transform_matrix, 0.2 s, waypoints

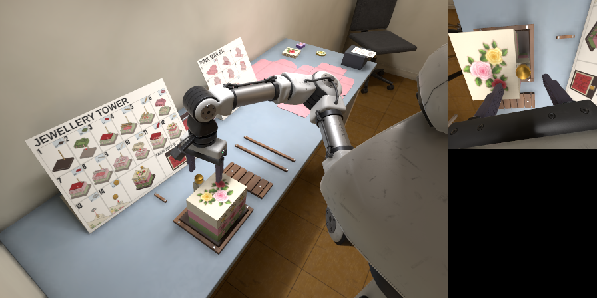R 573 188 947, -2 0 -100, 85 53 -2, 74. Base. Camera 112 413 1525, 62 -38 -69, -51 -86 1
matrix: -0.528 0.849 -0.016 0.573 0.849 0.528 -0.004 0.188 0.005 -0.015 -1.000 0.947; gripper: 0.074
base: 0.000 0.000 0.000

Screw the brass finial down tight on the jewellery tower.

matrix: -0.769 0.640 -0.014 0.568 0.640 0.769 -0.004 0.210 0.008 -0.012 -1.000 0.943; gripper: 0.011
base: 0.001 0.000 0.000
